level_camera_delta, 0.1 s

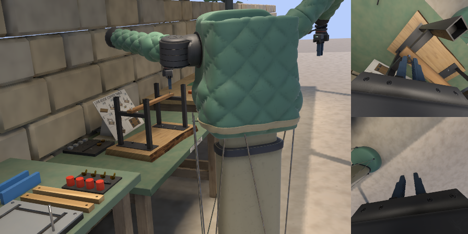R 865 270 2208, 0 100 0, 68 0 73, 22. L -64 456 2382, 0 100 0, 1 0 -100, 15. Base. Camera 1491, -2 27 96, 100 6 0

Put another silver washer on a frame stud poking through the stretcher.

R500500500 L499506500500500500499 B500500500
